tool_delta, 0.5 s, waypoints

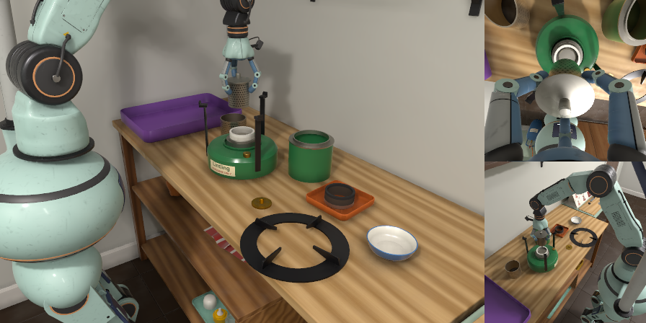R -15 331 1180, 0 100 0, 25 0 -97, 60, tips 0 -38 146, 32 19 146, -33 18 146. Base. Camera 593, -1 44 90, 100 1 0

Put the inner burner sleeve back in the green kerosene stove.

R508504568500501502485t500509498i489494497m511493497
